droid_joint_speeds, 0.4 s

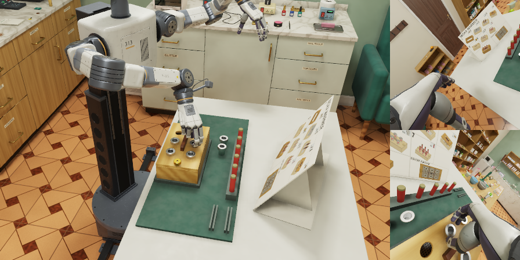R joints 107 25 -117 116 63 -87 127, 512 -105 978, 1 0 -100, 84 -54 1, 36, tips 15 21 124, 24 72 125, 6 72 126, -10 43 56, -22 42 51. L joints -2 82 43 122 87 -96 26, 403 425 1193, 0 0 -100, -100 0 0, 96, tips 15 12 123, 21 -106 124, 4 -106 125, -13 -107 122, -28 -104 102. Torso joints 718. Base. Camera 1189 -981 1810, -50 64 -58, 78 62 2

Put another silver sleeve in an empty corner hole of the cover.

[-0.05, -0.29, 0.09, -0.37, 0.05, 0.12, -0.28, 0.52, 0.000, -0.004, 0.000, 0.000, 0.004, 0.000, 0.000, 0.004, 0.000, 0.000, -0.003, 0.013, 0.001, -0.003, 0.010, 0.00, 0.01, 0.00, 0.00, 0.00, 0.00, 0.00, 0.00, 0.000, 0.000, 0.000, 0.000, 0.000, 0.000, 0.000, 0.000, 0.000, 0.000, 0.000, 0.000, 0.000, 0.000, 0.000, -0.001, 0.000, 0.000, 0.000]
